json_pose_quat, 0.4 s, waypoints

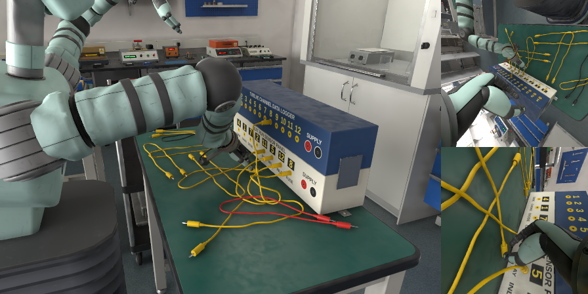R 594 60 25, 59 -26 -76, 38 92 -2, 8, tips 12 25 104, 13 54 106, 6 37 62. L 462 350 402, 64 28 -71, 0 93 37, 8, tips 12 -25 104, 13 -54 105, 6 -37 63. Base. Camera 218 -733 458, 31 87 -39, 94 -34 -1
{"right": {"position": [0.594, 0.060, 0.025], "rotation": [0.335, 0.180, 0.922, -0.075], "gripper": 0.008, "thumb": [0.012, 0.025, 0.104], "index": [0.013, 0.054, 0.106], "middle": [0.006, 0.037, 0.062]}, "left": {"position": [0.462, 0.350, 0.402], "rotation": [0.336, 0.065, 0.923, 0.177], "gripper": 0.008, "thumb": [0.012, -0.025, 0.104], "index": [0.013, -0.054, 0.105], "middle": [0.006, -0.037, 0.063]}, "base": [0.000, 0.000, 0.000]}

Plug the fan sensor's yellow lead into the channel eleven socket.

{"right": {"position": [0.596, 0.061, 0.012], "rotation": [0.332, 0.205, 0.917, -0.084], "index": [0.012, 0.054, 0.105], "middle": [0.005, 0.036, 0.062]}, "left": {"thumb": [0.012, -0.024, 0.105], "middle": [0.005, -0.037, 0.062]}}
